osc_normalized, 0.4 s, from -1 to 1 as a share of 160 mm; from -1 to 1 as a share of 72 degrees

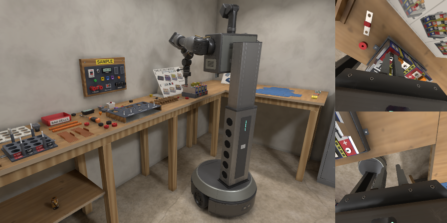R 501 -290 1033, 0 0 -100, 38 -92 0, 27. L 549 60 978, 0 0 -100, 76 -65 0, 9. Base. Camera -1140 1154 1321, 84 -44 -30, -46 -89 0

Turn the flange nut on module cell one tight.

[0.000, 0.000, 0.000, 0.000, 0.000, 0.000, 0.51, 0.003, 0.005, -0.001, -0.001, -0.004, -0.668, 1.00, 0.000, 0.000, 0.000]
